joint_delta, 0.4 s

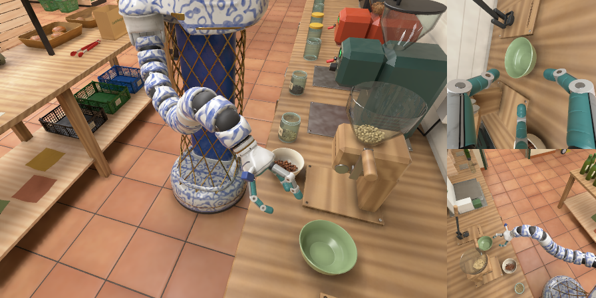R joints -32 23 -10 18 10 -32 167, 721 524 142, 30 73 -62, -27 -56 -78, 82, tips 0 -49 147, 42 24 147, -43 25 147. Torso joints 374. Camera 1120 496 672, -68 -23 -69, -30 95 -2

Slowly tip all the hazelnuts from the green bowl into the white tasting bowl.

R502500500501502497501499t500500500i500500499m500500500
